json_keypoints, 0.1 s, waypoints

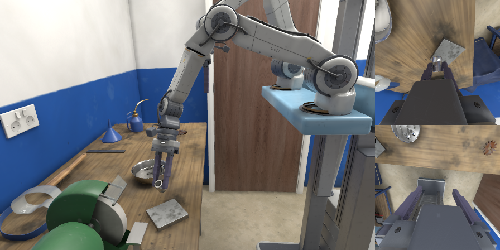R 627 -89 1220, 0 0 -100, 0 -100 0, 80. L 769 266 984, 12 47 -88, -94 33 4, 26. Camera 602 857 1379, 11 -94 -32, -99 -10 -5
{"right": {"points": [627.4, -88.7, 1340.4, 627.4, -38.7, 1220.4, 627.5, -138.7, 1220.4]}, "left": {"points": [754.5, 210.0, 1088.8, 747.5, 273.7, 984.8, 790.9, 258.5, 982.7]}}

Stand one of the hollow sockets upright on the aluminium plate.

{"right": {"points": [627.4, -88.7, 1340.5, 627.4, -38.7, 1220.5, 627.4, -138.7, 1220.5]}, "left": {"points": [746.3, 203.7, 1061.7, 761.8, 292.9, 982.3, 780.9, 287.1, 982.0]}}
